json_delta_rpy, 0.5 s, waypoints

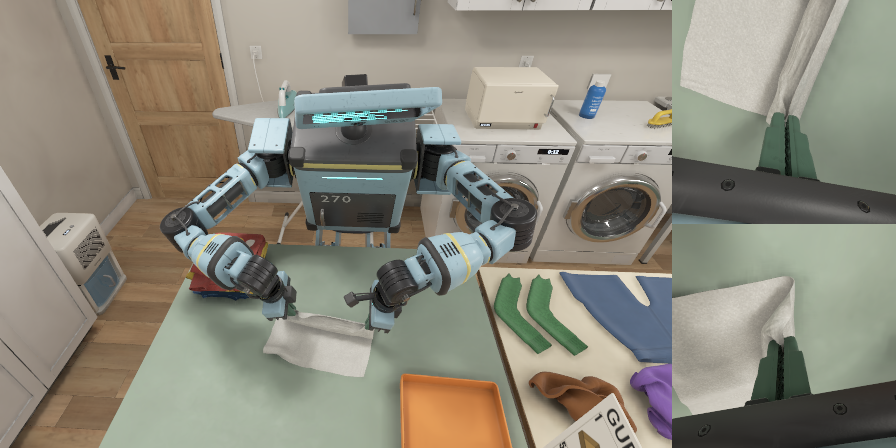R 441 -151 55, -28 24 -93, -96 -5 28, 3. L 483 59 70, -17 -23 -96, -98 1 17, 2. Base. Camera 1082 24 869, -78 -6 -62, -7 100 -1

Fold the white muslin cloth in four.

{"right": {"position": {"x": 30.5, "y": -8.3, "z": -13.0}, "rotation": {"roll": -5.3, "pitch": 11.9, "yaw": -8.8}, "grip": 0.05}, "left": {"position": {"x": 50.2, "y": -11.6, "z": -16.6}, "rotation": {"roll": 2.2, "pitch": 8.2, "yaw": 4.8}, "grip": 0.04}, "base": {"forward": -0.1, "left": -0.1, "turn_left": 0.0}}
